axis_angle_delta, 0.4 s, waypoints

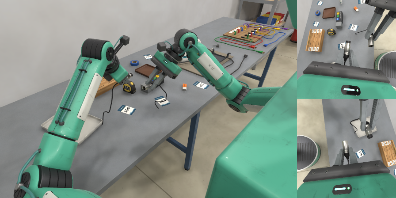R 575 -154 245, 28 57 -77, 94 1 35, 18. L 648 -80 272, 27 -57 -77, -94 0 -33, 18. Base. Camera 98 307 663, 59 -55 -59, -69 -72 -2

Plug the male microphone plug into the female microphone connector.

right position: 0.0 0.2 0.0; rotation: 0.95 -0.28 -0.16 0.1; gripper: 0.0
left position: 0.0 0.3 0.0; rotation: 0.91 -0.41 0.00 0.1; gripper: 0.0
base: 0.0 0.0 0.0
